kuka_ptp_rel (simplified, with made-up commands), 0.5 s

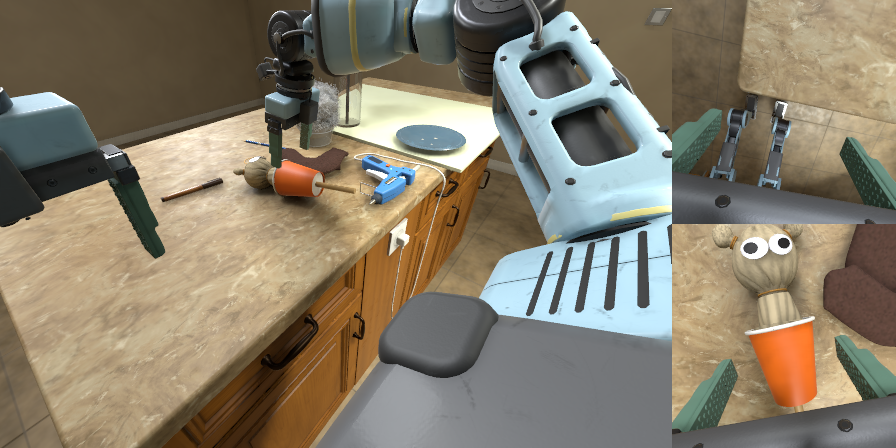R joints -18 138 33 66 -51 73 -6, 619 -452 108, 16 3 -99, 19 -98 0, 91. L joints 150 4 -88 83 -60 97 -98, 428 -52 195, 0 0 -100, 0 -100 0, 110. Torso joints 368. Camera 182 -67 363, 50 -61 -61, -77 -63 0

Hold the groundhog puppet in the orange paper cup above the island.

R: PTP_REL {A1 -4.22, A2 -0.90, A3 -1.34, A4 3.47, A5 -1.24, A6 -7.83, A7 1.56}
L: PTP_REL {A1 0.04, A2 0.05, A3 0.03, A4 0.13, A5 0.02, A6 -0.02, A7 0.09}
